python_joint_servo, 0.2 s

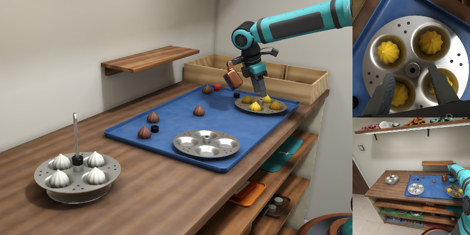R joints -5 -5 114 -16 84 -48, 543 -20 70, -19 -29 -94, -83 56 0, 50. Camera -189 1239 492, 63 -69 -35, -73 -69 3
arm.servo_j([-0.085, -0.091, 1.992, -0.281, 1.468, -0.833])
arm.gripper.move(0.050)

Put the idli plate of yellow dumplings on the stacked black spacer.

arm.servo_j([-0.087, -0.090, 1.994, -0.283, 1.474, -0.830])
